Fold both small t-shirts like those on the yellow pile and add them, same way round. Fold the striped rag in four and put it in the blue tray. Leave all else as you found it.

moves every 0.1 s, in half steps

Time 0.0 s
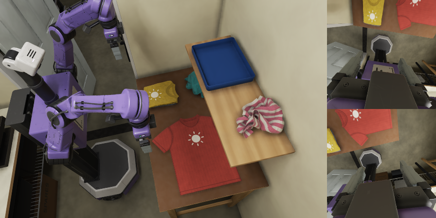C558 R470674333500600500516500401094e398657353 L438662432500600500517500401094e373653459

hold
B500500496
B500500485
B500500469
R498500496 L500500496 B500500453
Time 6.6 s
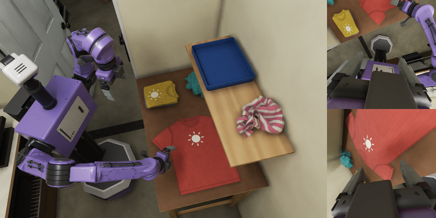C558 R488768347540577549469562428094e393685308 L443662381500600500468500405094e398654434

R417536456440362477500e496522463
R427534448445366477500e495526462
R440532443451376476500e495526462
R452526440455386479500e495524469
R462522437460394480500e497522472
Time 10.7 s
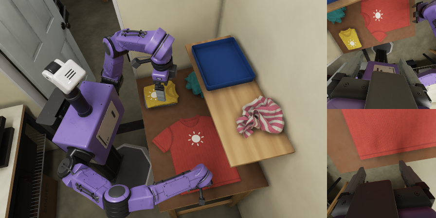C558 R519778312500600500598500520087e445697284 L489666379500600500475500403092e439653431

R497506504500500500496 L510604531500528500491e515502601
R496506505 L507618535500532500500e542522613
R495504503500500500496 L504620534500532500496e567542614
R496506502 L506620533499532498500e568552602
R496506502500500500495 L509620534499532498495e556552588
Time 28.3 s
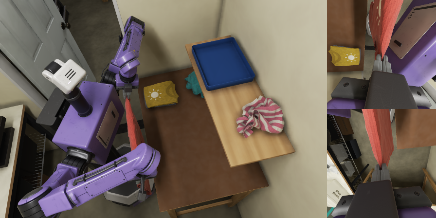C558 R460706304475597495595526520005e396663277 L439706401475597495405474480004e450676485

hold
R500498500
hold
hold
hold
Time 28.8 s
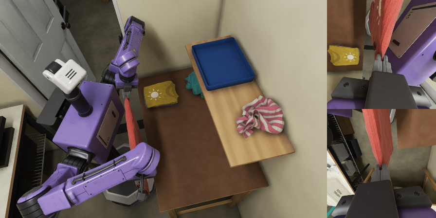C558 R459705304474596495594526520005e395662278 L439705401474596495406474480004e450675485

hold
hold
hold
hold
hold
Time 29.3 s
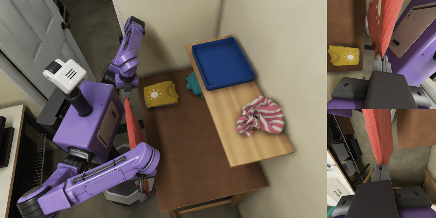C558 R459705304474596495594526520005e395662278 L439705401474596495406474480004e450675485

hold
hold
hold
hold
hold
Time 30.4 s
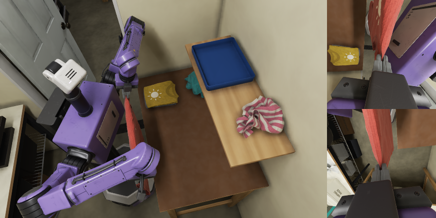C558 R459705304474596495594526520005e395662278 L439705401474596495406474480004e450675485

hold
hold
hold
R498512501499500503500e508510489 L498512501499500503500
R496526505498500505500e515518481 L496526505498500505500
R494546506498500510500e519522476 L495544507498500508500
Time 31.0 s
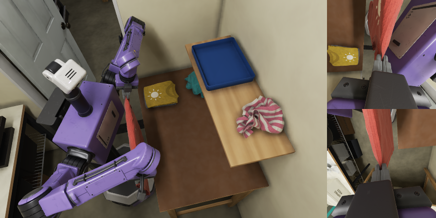C558 R459707304473596494594528519005e396664276 L438707402473596495406472480004e450676485

R493558508498500510500e522518482 L494556510497500511500
R492564511498500513500e521516484 L492564511497500511500
R490566512498500513500 L491566514498502513500
R490566510498500513500 L490566512497502511500
R491566509498500513500 L492566511498500513500
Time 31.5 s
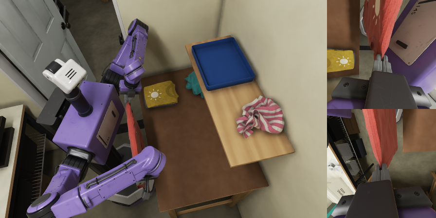C558 R457721307464593493591537519005e402667273 L436721404465593493409464481004e453685490

R494566510497500511500 L494566510497500511500
R498566513498500510500 L498566513497500511500
R510562515499500507500 L511562517498500508500
R523558517500500504500 L522560520
R533556519499500503500 L531556520499500503500
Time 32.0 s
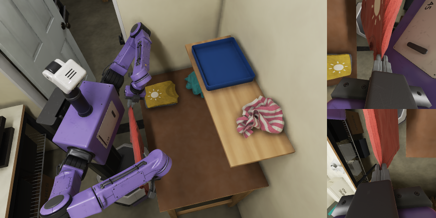C558 R458736309457590491588544518005e410671273 L437736407458590491412457482004e453694495

R533558519499500503500 L533558519501500502500
R533558519499500503500 L534556518499500503500
R533556519 L534556518e500540513
R537554519 L537554519500500500500e500540513
R543550518501500497500 L542550519501500497500
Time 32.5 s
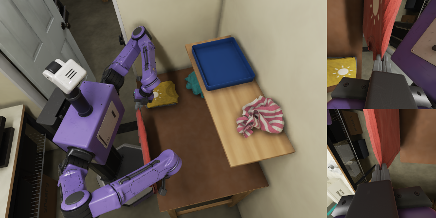C558 R466749314455589491587545518005e422675276 L445749411456589491413455482004e453703499

R549546515502500495500 L550546517502500495500
R553544515502500492500 L556542516502500492500
R555542514502500490500 L558542515503500489500
R558540515502500490500 L556540516503500489500
R558540515502500490500 L556540516502500490500
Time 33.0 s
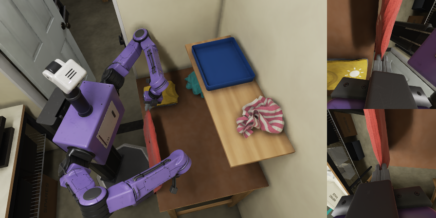C558 R477759317460591492589541519005e432681280 L457759415461592492410460482004e454707499

R558540515502500490500 L556540516502500490500
R558540515502500487500 L558542515502500490500
R558540515502500487500 L558542515502500490500
R557540513503500489500 L558540515502500490500
R557542513502500490500 L558540515503500489500
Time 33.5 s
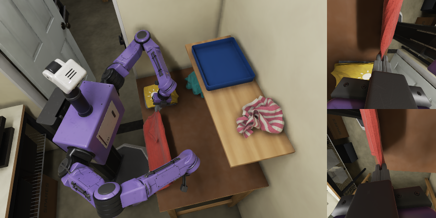C558 R490768321467594493592534519005e440687285 L470768418467594493408466481004e455709499

R558540512501500488500e532540517 L557540513503500489500
R558540512502500487500e529538516 L556542511502500487500
R559540509504500486500e526538515 L558542510502500487500
R559542509504500486500e525534521 L558542510502500487500
R559542509501500486500e522536520 L558540510502500487500
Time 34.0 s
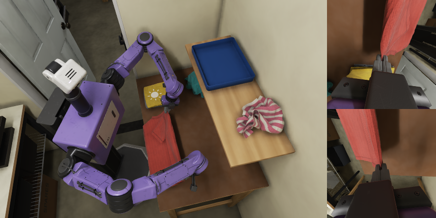C558 R503778323474597495594526520005e447696289 L483778421475597495405474481004e459711497

R559540509501500486500 L558540512501500486500
R559540509501500486500 L559540509501500486500
R559540509502500487500 L559542509504500486500
R559540509502500487500 L558542510504498486500e518512486
R559540509503500485500 L559540509504498486500e515516490
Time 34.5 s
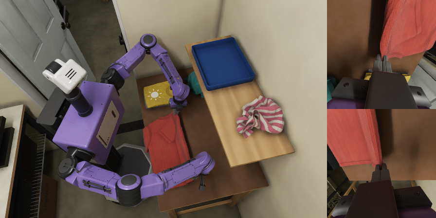C558 R516787326483599497596517521005e453705296 L496787423484599497403484480004e462712494

R562538510503500485500 L560538511501500486500
R562536510502500483500 L562534510503500485500
R565532511502500483500 L563532512502500483500
R566530510504500482500 L565532511504500482500
R568530509504500482500 L565532511504500482500
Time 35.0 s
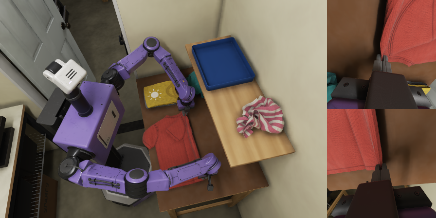C558 R530795328495600499598505521005e457715304 L510795426496600499402496480004e466715491

R566530510504502482500 L563530512504500482500
R557524508502502483500 L553524510503500485500
R542518507501500486500 L540518508501500488500
R524508503 L524510503501500493500
L510504502500500496500
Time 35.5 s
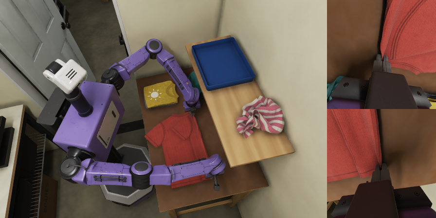C558 R541801330506600501598494521005e458725314 L522800427506600501402506480004e469716488

hold
hold
R502500499
hold
hold
hold
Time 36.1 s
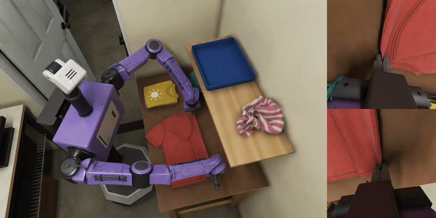C558 R542801330506600501598494521005e458725315 L522801428507600501402507480004e469716488

R509498500502502495524 L510496502500500500524
R516492500502502492500 L518492504
R513480500502502492500 L517480502499500503500
R503470501 L505470502499500507500e500496500
R495462498 L497462499498500510500
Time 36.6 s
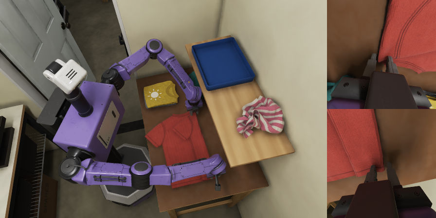C558 R544798330510599502598490520029e458723312 L524798428505600501402505480028e469715487

R492462498 L494462501498500510500
R495472498 L496474500
hold
hold
hold
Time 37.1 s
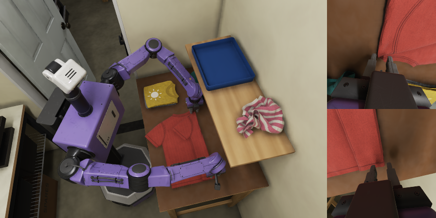C558 R543793330510599502597489520029e458718309 L524793428501600500402501480028e469714488

R486498499 L481498490
R469494496e488470452 L459494479
R444488489 L429488465
R429484486 L408484456
R419484484 L398484448
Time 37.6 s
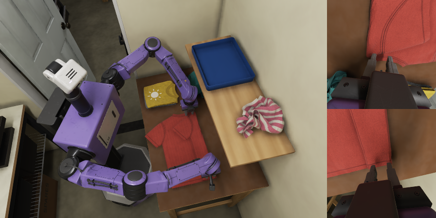C558 R535791329511599502597489520029e455710299 L513791423501600500402501480028e467713489

R416488486 L393488448e494492506
R416494486500498504500 L395496447499500503500e503496496
R419502484499498507500 L394500446e510496488
R420506482498498510500 L393504444e516490480
R420508482498500510500 L393506444e523490472
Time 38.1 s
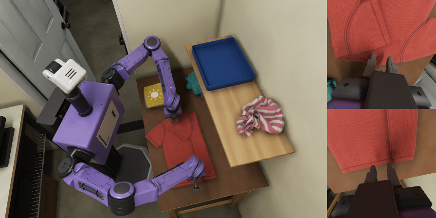C558 R518790326509600502597491520029e447699286 L492790412500600500402500480028e468711488

R418506482498500508500 L394504446e528490460
R418504482498500508500 L394504446e534490453
R418506482498500508500 L394504446e538488444
R423506482498500508500 L398504448e540488431
R433506486499500507500 L412504454499500503500e536490431
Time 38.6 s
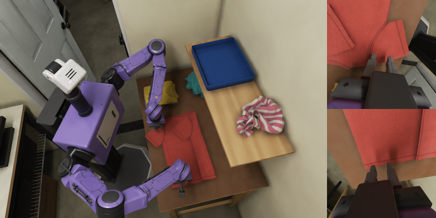C558 R498792321503600500598497521029e439693279 L466791399500600500402500480028e476708477

R450504491 L434504465e527492445
R471502493500500504500 L463502481e514498467
R487500498 L485502492
hold
hold
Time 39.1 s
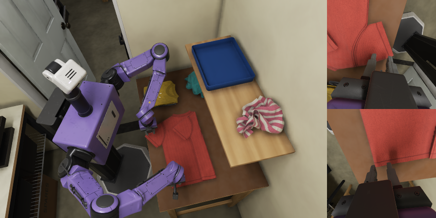C558 R492792320500600500598500521029e436692276 L457792394500600500402500479028e479707469

hold
R500518500 L497516499
R500536500 L496536500
R503550501 L495550503502500499500
R504546500 L496550502
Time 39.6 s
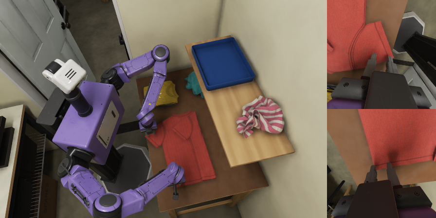C558 R492797320500600500598500521029e438694277 L456797394499600500402499479028e481710468

R502532499e510518502 L496532502
R499514498499500498500e504512498
L498502501
R498500501
hold
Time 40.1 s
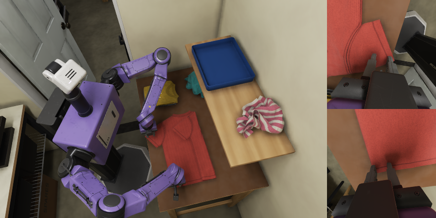C558 R492801320500600500598500521029e439697277 L456801394500600500402500480028e482712466

hold
hold
L500500500
R500502500 L500502500
R500506500 L500506500
R500508500 L500508500
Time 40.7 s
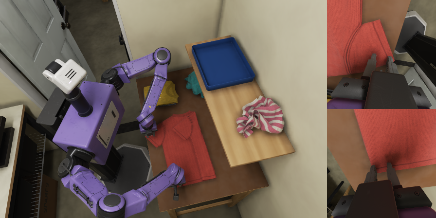C558 R492802320500600500598500521029e440697277 L456801394500600500402500480028e482712466

R500508500 L500508500
R500508500 L500506500
R498508501 L500506500
R498508501 L500506500
hold
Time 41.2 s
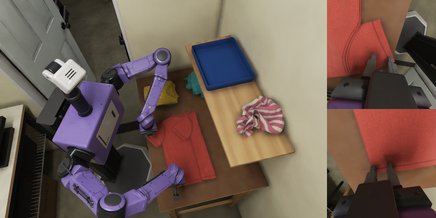C558 R492803320501600500598499521029e440697277 L456802394500600500402500480028e482713466

L500506500
R500506500501500502497 L502506499500500500497
R503506501 L503506501
R504506500501500502492 L505506502500500500496
R505506502 L507504501
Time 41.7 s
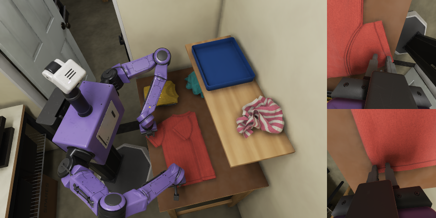C558 R492803320500600500598500521021e440698278 L456803394500600500402500480022e482713466

R505506502500500500497 L508504502500500500495
R507508501 L510506502
R507506501500500500495 L510506502500500500496
R507506501 L510504502
R510506502500500500493 L510506502500500500493
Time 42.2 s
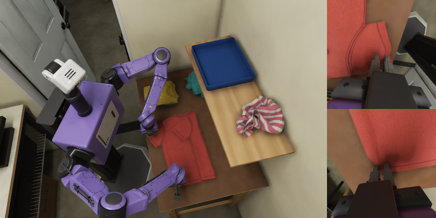C558 R493803320500600500598500520004e441698278 L457802395500600500402500480003e481713467

R513506502500500500493 L513506502500500500493
R513506502500500500495 L513506502500500500495
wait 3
R502508499
hold
hold
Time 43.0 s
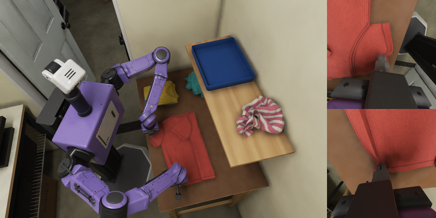C558 R495803321501600500598500520002e442698279 L458802395500600500402500480000e481713468

R502494499 L505492502
R502480499501500502522 L504478500502500499524
R502470499 L504470500
R500466500500500500536 L502468499500500500531
R496468500 L502468499
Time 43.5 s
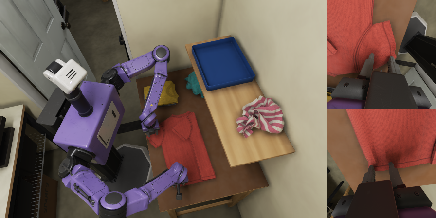C558 R495799321500600500598500520046e440696278 L459798395500600500402500479046e480709469

R498470501 L502470499
R498480501 L502480499
hold
hold
hold
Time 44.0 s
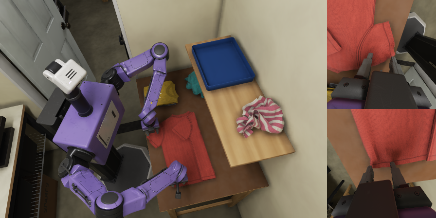C558 R495794321500600500598500520046e439693278 L460794395500600500402500479046e479707470

R497514499 L500514500e504514498
R496526500 L498528501e506520490
R493538499 L497538499e509526486
R494536501 L497536499e508520489
R493526499 L497524499500500500500e505518493
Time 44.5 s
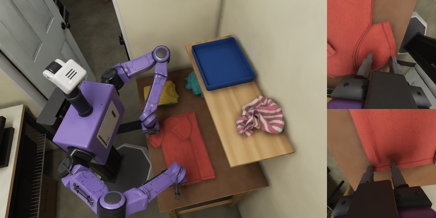C558 R494800321500600500598500520046e440696278 L459800394500600500402500480046e481711468

R496510500502500499500 L498512501
hold
hold
R500500500
hold
R500504500 L500502500
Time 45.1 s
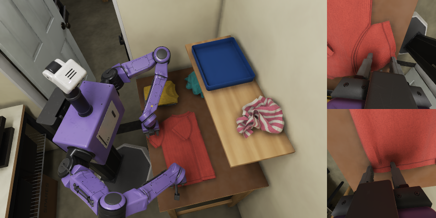C558 R493801321500600500598500520046e440696278 L459801395500600500402500480046e481712468

R500506500 L500504500
R500508500 L500506500
R500506500 L500506500
R500506500 L500506500
R500506500 L500508500
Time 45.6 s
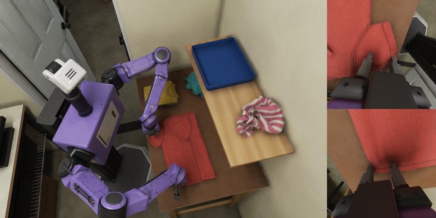C558 R493802321500600500598500520046e441697278 L459802395500600500402500480046e481712468

R500508500 L500508500
R500508500
hold
R500506500501500502495 L500506500501500502494
hold
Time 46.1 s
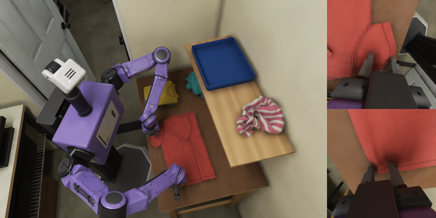C558 R493803321501600500598499520041e441697278 L459803395500600500402500480040e481712468

hold
hold
R500508500498500501495 L500506500500500500496
hold
R500506500498500501496 L500504500500500500495
